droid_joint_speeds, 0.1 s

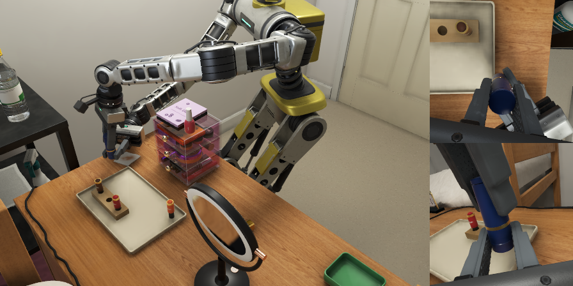R joints 43 -15 -36 39 -62 26 -106, 601 194 80, 52 85 -3, 85 -52 0, 26. L joints 101 26 -114 66 -81 70 -128, 601 193 126, 19 3 -98, 23 -97 1, 26. Torso joints 351. Base. Camera 576 1144 794, -23 -76 -60, -95 30 -1

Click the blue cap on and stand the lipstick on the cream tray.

[0.00, 0.00, 0.00, 0.01, 0.00, 0.00, 0.01, 1.00, -0.04, 0.02, -0.02, 0.05, -0.04, -0.06, 0.03, 0.85, 0.000, 0.000, 0.000, 0.00]
